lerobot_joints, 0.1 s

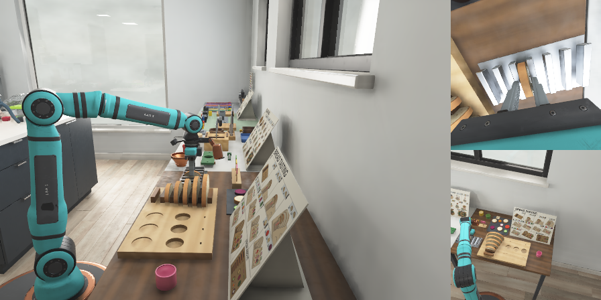R joints -6 -1 106 0 75 29, 637 65 48, 0 0 -100, 38 92 0, 26. Base. Camera 318 -1196 520, 34 90 -27, 94 -35 1
{"j1.pos": -6.4, "j2.pos": -0.8, "j3.pos": 106.2, "j4.pos": 0.0, "j5.pos": 74.6, "j6.pos": 29.1, "grip.pos": 24, "forward.pos": 0.0, "left.pos": 0.0, "turn_left.pos": 0.0}

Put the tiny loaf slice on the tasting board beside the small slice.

{"j1.pos": -6.4, "j2.pos": -0.8, "j3.pos": 106.5, "j4.pos": 0.0, "j5.pos": 74.3, "j6.pos": 29.0, "grip.pos": 24, "forward.pos": 0.0, "left.pos": 0.0, "turn_left.pos": 0.0}
